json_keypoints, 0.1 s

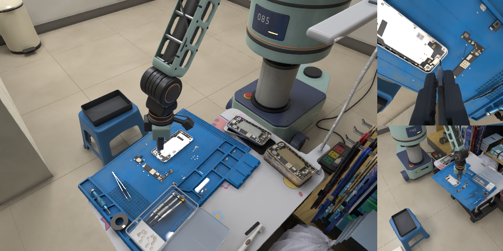R 703 81 484, 8 -6 -100, 55 84 0, 10. Camera 945 521 1083, -44 -55 -71, -77 63 -1
{"arm": {"points": [693.8, 87.4, 603.2, 695.2, 68.1, 483.8, 711.5, 93.0, 483.7]}}

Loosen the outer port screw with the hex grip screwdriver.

{"arm": {"points": [702.9, 94.3, 603.1, 696.5, 79.6, 483.8, 715.6, 85.6, 483.7]}}
